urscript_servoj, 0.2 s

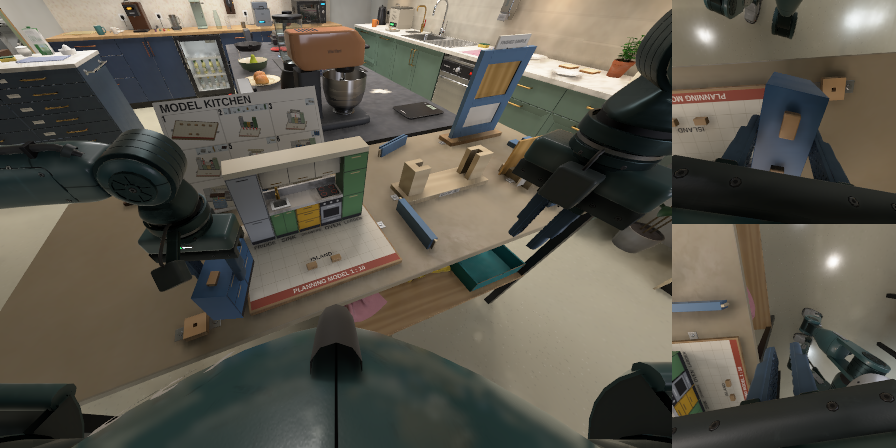R joints 125 71 -100 131 114 -100 122, 310 -265 233, 1 0 -100, -87 -50 -1, 16. L joints 103 59 -98 137 96 -87 82, 308 195 130, 1 0 -100, -8 100 0, 52. Torso joints 449. Base. Head 0 47. Camera 109 0 466, 68 0 -73, 0 -100 0
servoj([2.1798, 1.2321, -1.7413, 2.2827, 1.9839, -1.7391, 2.1218]) # right
rq_move(219) # right
servoj([1.7941, 1.0227, -1.7128, 2.3927, 1.6793, -1.5219, 1.4379]) # left
rq_move(135) # left
set_torso([0.449])
set_base([0.000, 0.000, 0.0000])
set_head([0.0008, 0.8187])

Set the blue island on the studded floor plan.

servoj([2.1781, 1.2343, -1.7423, 2.2845, 1.9821, -1.7371, 2.1212]) # right
servoj([1.7666, 0.8521, -1.6841, 2.3272, 1.6815, -1.5085, 1.1888]) # left
rq_move(158) # left
set_torso([0.450])
set_base([0.000, 0.000, -0.0001])
